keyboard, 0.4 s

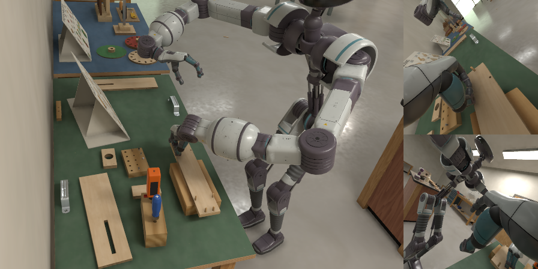R 53 852 1587, 60 77 -23, 70 -64 -31, 96, tips 21 0 153, 29 117 155, 6 117 154. L 15 1012 1221, -16 99 3, 31 7 -95, 0, tips 24 -48 133, 27 -68 136, 9 -56 79. Base. Camera 1888, 8 60 80, 99 -13 0

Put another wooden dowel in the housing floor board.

L> a1 r8 thumb -3 20 12 index -4 -18 13
